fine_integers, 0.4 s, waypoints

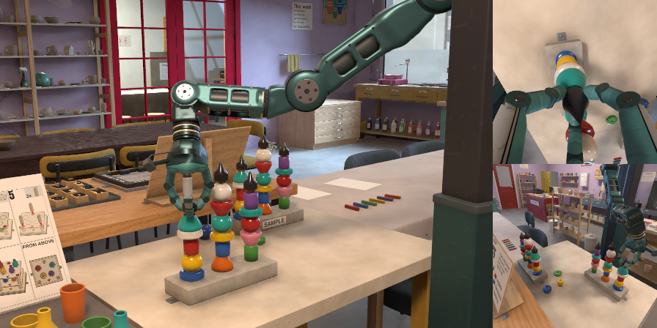R 300 483 212, 16 -8 -98, 90 -39 18, 26, tips 0 -21 151, 19 11 151, -18 11 152. Base. Camera -886 931 549, 88 -44 -19, -45 -89 -1
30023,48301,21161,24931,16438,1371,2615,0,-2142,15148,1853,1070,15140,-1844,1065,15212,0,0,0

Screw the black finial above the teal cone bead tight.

30168,48334,21300,29459,3355,332,1174,0,837,13365,-1626,-918,12367,1751,-1032,12213,5,0,-7
